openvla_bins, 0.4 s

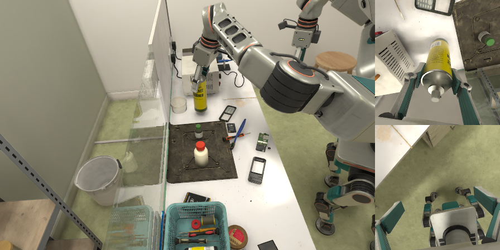R 442 -225 948, 10 72 69, 51 -63 59, 144. L 44 -164 913, -16 61 78, -49 64 -60, 55. Camera 669, -10 -72 -69

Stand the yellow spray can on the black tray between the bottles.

128 128 128 128 128 128 255 122 144 70 128 133 133 86
